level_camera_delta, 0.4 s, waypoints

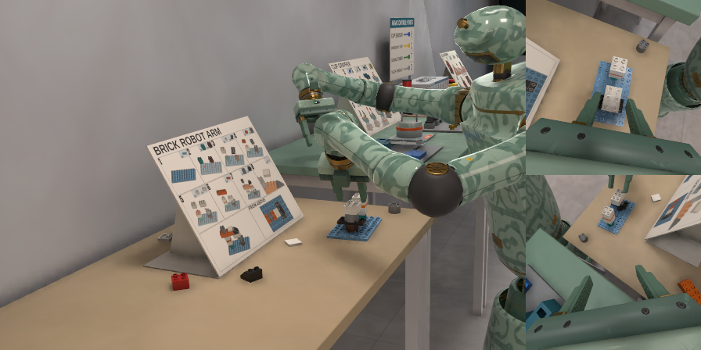R 154 296 1635, 18 82 -54, -95 0 -31, 77. L 187 377 1333, 21 84 50, 92 0 -39, 45. Base. Camera 1230, -1 23 97, 100 5 0

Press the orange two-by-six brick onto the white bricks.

R406528500504541501533 L499463413503495500500 B500500500
